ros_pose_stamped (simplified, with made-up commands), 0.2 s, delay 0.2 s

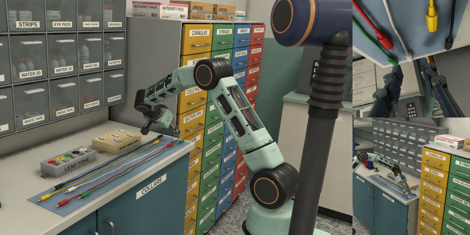R 586 -317 927, 2 -77 -64, 100 2 0, 35. Base. Camera -214 887 1431, 52 -80 -29, -83 -56 6
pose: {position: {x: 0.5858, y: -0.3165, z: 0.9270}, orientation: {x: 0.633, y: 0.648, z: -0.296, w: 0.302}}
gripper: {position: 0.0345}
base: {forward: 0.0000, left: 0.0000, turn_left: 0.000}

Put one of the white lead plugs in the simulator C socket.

pose: {position: {x: 0.5854, y: -0.3199, z: 0.9078}, orientation: {x: 0.633, y: 0.649, z: -0.296, w: 0.302}}
gripper: {position: 0.0212}
base: {forward: 0.0001, left: 0.0000, turn_left: 0.000}
